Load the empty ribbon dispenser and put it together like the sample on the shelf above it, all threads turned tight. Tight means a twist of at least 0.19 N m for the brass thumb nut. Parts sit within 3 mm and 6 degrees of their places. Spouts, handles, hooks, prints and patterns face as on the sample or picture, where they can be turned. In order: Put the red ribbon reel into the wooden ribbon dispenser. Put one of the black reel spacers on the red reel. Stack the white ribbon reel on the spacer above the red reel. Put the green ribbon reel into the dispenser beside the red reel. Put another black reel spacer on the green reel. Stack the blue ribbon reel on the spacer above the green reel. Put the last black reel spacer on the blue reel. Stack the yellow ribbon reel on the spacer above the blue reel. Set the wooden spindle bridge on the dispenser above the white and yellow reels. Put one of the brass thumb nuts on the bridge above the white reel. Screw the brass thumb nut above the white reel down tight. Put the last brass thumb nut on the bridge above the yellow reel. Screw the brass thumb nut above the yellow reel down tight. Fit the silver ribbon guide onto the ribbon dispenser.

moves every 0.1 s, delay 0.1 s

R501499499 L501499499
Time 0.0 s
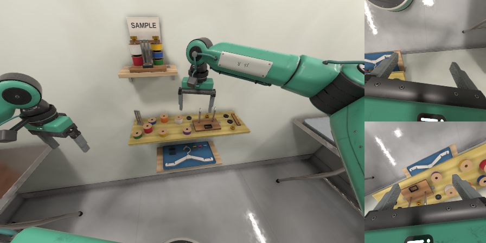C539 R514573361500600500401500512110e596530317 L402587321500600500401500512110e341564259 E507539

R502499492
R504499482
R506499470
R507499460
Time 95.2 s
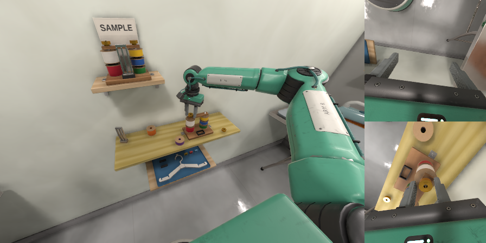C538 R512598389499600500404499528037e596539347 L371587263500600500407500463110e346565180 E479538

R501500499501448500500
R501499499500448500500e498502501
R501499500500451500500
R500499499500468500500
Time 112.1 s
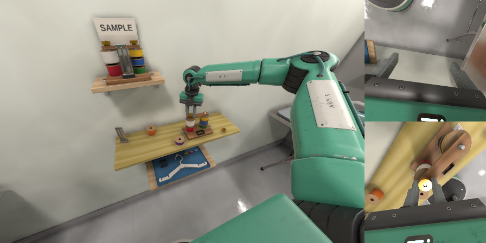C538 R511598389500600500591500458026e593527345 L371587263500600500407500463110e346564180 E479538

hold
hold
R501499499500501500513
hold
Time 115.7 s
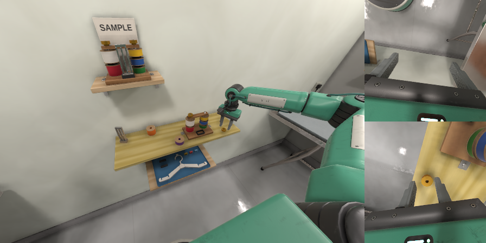C538 R563620390500600500423500563039e631551325 L371586263500600500407500463110e346564180 E479538

R500501501501498500500
hold
R500498499500500500500
hold
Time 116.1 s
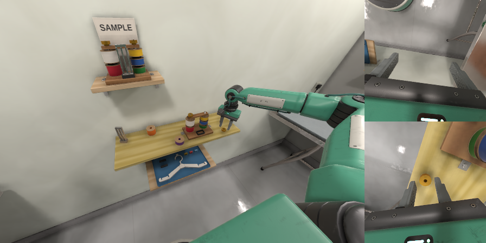C538 R564621391500600500420500561039e630552325 L371586263500600500407500463110e346564180 E479538

R500500500
R500506499
R500512499
R500514499
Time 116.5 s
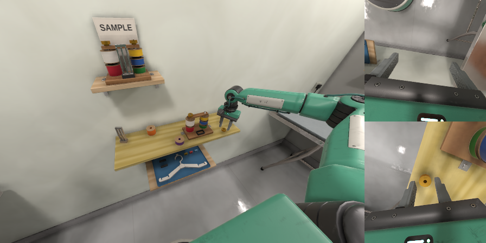C538 R564623391500600500421500561039e630552326 L371586263500600500407500463110e346564180 E479538

R500512500
hold
R501501499
hold
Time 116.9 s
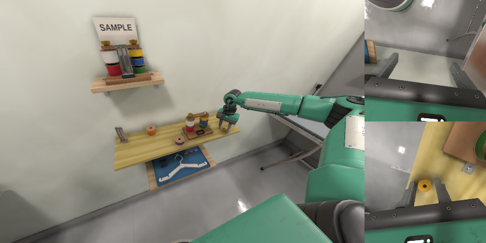C538 R563627391500600500421500561039e629553326 L371586263500600500407500463110e346564180 E479538

hold
R500499499500500500483
hold
hold
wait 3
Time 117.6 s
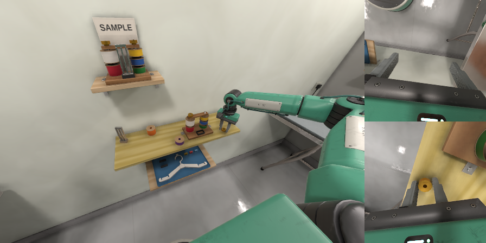C538 R564627391500600500421500561027e629553326 L371586263500600500407500463110e346564180 E479538

R500497499
R499485499e499492500
R498472500500498500494
R495465501500491500500
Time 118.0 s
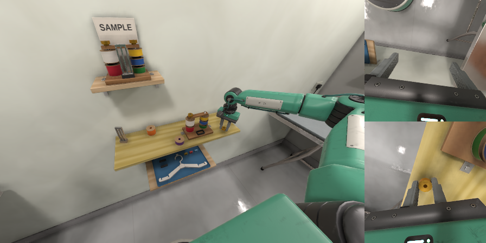C538 R563621391500600500420500560027e629551326 L371586263500600500407500463110e346564180 E479538

R492465502500484500500
R488467503501481500500
R484469504500481500500
R481472505500481500500
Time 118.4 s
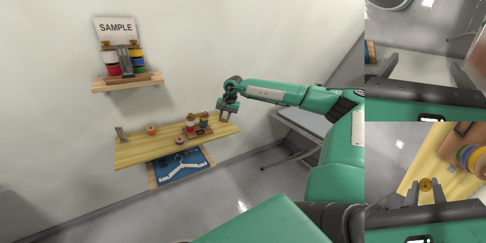C538 R558607392500600500407500537027e627547328 L371586263500600500407500463110e346564180 E479538

R479474506500481500500
R477476506500481500500
R475478507501481500500e479487515
R473481508501480500500e477486515
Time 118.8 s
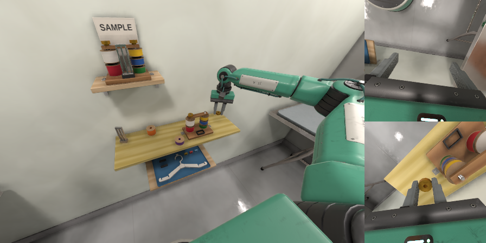C538 R549598395500600500401500513027e621544332 L371586263500600500407500463110e346564180 E479538

R472485508500481500500
R472489508500482500500
R473492507500483501500
R479498505501486501500
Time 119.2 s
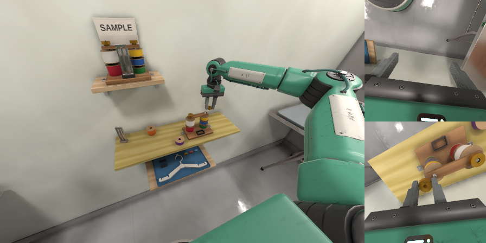C538 R537592399500600500401500485027e611539339 L371587263500600500407500463110e346564180 E479538

R486502503501490500500
R494502501
R499500500
R501499499500500501500
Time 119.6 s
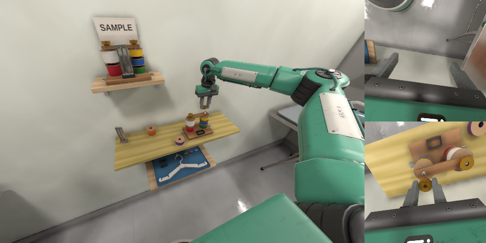C538 R532593400500600500404500473027e606539342 L371586263500600500407500463110e346564180 E479538

hold
R501499498500500500500
R502500494
R504502490
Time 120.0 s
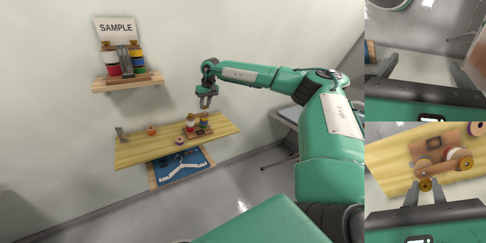C538 R532593399500600500404500473027e607539342 L371587263500600500407500463110e346564180 E479538

R504503491
R503503495
R501504498
R500504499
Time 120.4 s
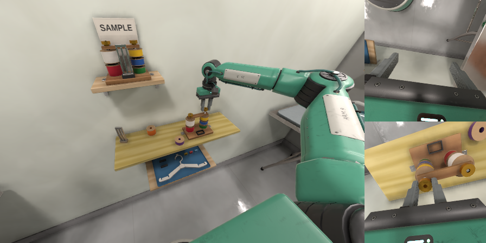C538 R533594397500600500404500473027e608540341 L371586263500600500407500463110e346564180 E479538

R501504499
R501504499
R501506499
R500506499
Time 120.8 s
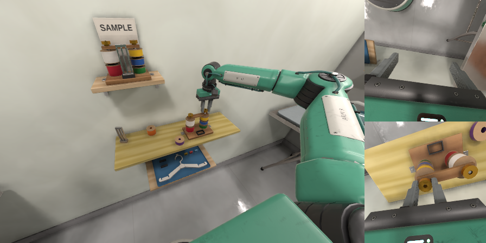C538 R533597397500600500404500473027e609541341 L371586263500600500407500463110e346564180 E479538

hold
hold
R501502500500523500500e497496501
R501502500500546500500
